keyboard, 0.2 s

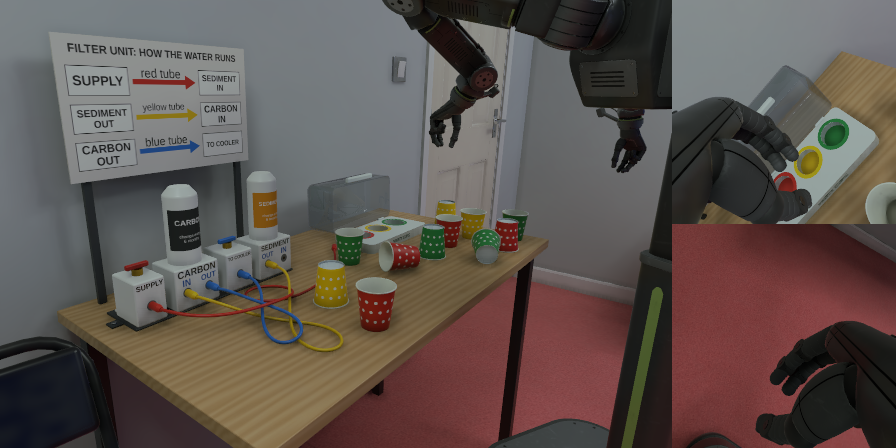R 840 213 1408, -39 91 -17, 83 42 37, 24, tips 13 21 105, 20 58 105, 5 58 105, -8 34 56, -18 32 50. L 290 132 1267, 0 100 0, 64 0 -76, 23, tips 13 -21 104, 20 -57 105, 6 -57 105, -8 -34 55, -18 -33 50. Base. Camera 418, 0 27 96, 100 -1 0

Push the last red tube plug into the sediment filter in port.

R> x1 L> a29 f33 s4 i1 q4 l1
